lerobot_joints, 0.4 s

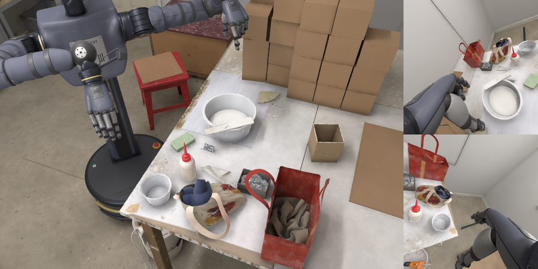R joints 109 19 -88 101 -108 89 -99, 534 4 312, 0 0 -100, 100 0 0, 96, tips 15 -12 123, 21 106 124, 4 106 125, -13 107 122, -28 104 102. L joints -50 81 96 112 93 -99 13, 362 491 377, 0 0 -100, -100 0 0, 60, tips 15 5 124, 15 -97 125, 6 -44 74, -10 -40 66, -22 -39 60. Torso joints 651. Camera 1335 23 1023, -65 22 -73, 37 93 -5
{"right_j1.pos": 108.8, "right_j2.pos": 19.2, "right_j3.pos": -87.9, "right_j4.pos": 100.6, "right_j5.pos": -107.5, "right_j6.pos": 89.3, "right_j7.pos": -98.9, "right_grip.pos": 100, "right_thumb_x.pos": 14.9, "right_thumb_y.pos": -12.0, "right_thumb_z.pos": 123.1, "right_index_x.pos": 21.1, "right_index_y.pos": 105.6, "right_index_z.pos": 124.2, "right_middle_x.pos": 3.9, "right_middle_y.pos": 106.3, "right_middle_z.pos": 125.3, "right_ring_x.pos": -12.6, "right_ring_y.pos": 106.7, "right_ring_z.pos": 121.6, "right_little_x.pos": -28.2, "right_little_y.pos": 104.3, "right_little_z.pos": 102.2, "left_j1.pos": -50.4, "left_j2.pos": 80.9, "left_j3.pos": 96.5, "left_j4.pos": 111.6, "left_j5.pos": 93.0, "left_j6.pos": -98.5, "left_j7.pos": 12.7, "left_grip.pos": 62, "left_thumb_x.pos": 15.3, "left_thumb_y.pos": 4.6, "left_thumb_z.pos": 124.1, "left_index_x.pos": 14.9, "left_index_y.pos": -97.0, "left_index_z.pos": 125.0, "left_middle_x.pos": 5.9, "left_middle_y.pos": -43.7, "left_middle_z.pos": 74.4, "left_ring_x.pos": -10.1, "left_ring_y.pos": -40.1, "left_ring_z.pos": 65.9, "left_little_x.pos": -21.6, "left_little_y.pos": -39.2, "left_little_z.pos": 60.2, "t1.pos": 651.3}

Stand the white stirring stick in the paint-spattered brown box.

{"right_j1.pos": 108.6, "right_j2.pos": 19.3, "right_j3.pos": -88.0, "right_j4.pos": 100.7, "right_j5.pos": -107.8, "right_j6.pos": 89.1, "right_j7.pos": -98.7, "right_grip.pos": 100, "right_thumb_x.pos": 14.9, "right_thumb_y.pos": -12.0, "right_thumb_z.pos": 123.1, "right_index_x.pos": 21.1, "right_index_y.pos": 105.6, "right_index_z.pos": 124.3, "right_middle_x.pos": 3.9, "right_middle_y.pos": 106.3, "right_middle_z.pos": 125.3, "right_ring_x.pos": -12.6, "right_ring_y.pos": 106.7, "right_ring_z.pos": 121.6, "right_little_x.pos": -28.2, "right_little_y.pos": 104.3, "right_little_z.pos": 102.2, "left_j1.pos": -44.8, "left_j2.pos": 80.7, "left_j3.pos": 81.9, "left_j4.pos": 118.7, "left_j5.pos": 86.8, "left_j6.pos": -91.1, "left_j7.pos": 16.8, "left_grip.pos": 33, "left_thumb_x.pos": 16.3, "left_thumb_y.pos": -16.0, "left_thumb_z.pos": 106.6, "left_index_x.pos": 16.1, "left_index_y.pos": -77.6, "left_index_z.pos": 107.5, "left_middle_x.pos": 5.9, "left_middle_y.pos": -43.7, "left_middle_z.pos": 74.2, "left_ring_x.pos": -10.2, "left_ring_y.pos": -40.2, "left_ring_z.pos": 65.6, "left_little_x.pos": -21.0, "left_little_y.pos": -39.2, "left_little_z.pos": 60.8, "t1.pos": 653.6}
